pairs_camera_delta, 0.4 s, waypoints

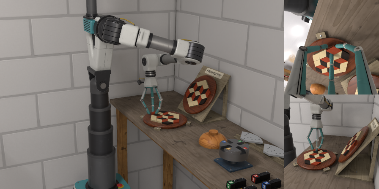R 61 99 2199, 6 99 15, 90 -12 41, 33, tips 0 -22 199, 20 11 199, -20 11 200. Base. Camera 1596, 0 -95 -30

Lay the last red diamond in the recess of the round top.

position x=+0 y=+0 z=+0 grip=+3 thumb thumb_x=+0 thumb_y=-5 thumb_z=+0 index index_x=-1 index_y=+3 index_z=-1 middle middle_x=+2 middle_y=+3 middle_z=-2 | base forward=+0 left=+0 turn_left=+0.0
